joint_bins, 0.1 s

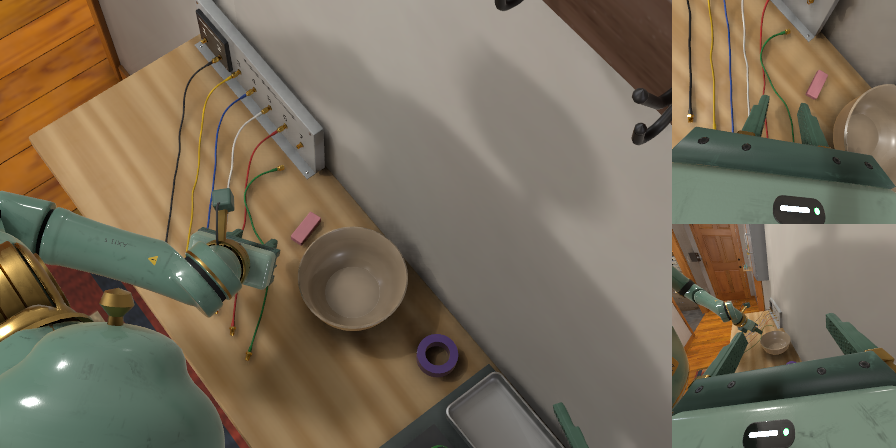R joints 4 20 2 128 -110 82 -84, 377 -107 321, 29 95 -7, 94 -27 21, 110. L joints 0 53 -41 123 25 -97 -58, 349 341 46, 51 34 -78, 57 -82 2, 41. Torso joints 418. Camera 100 -198 1344, 25 34 -91, 80 -60 -1

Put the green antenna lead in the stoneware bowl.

128 128 128 128 128 128 128 255 130 129 128 126 130 132 125 94 128
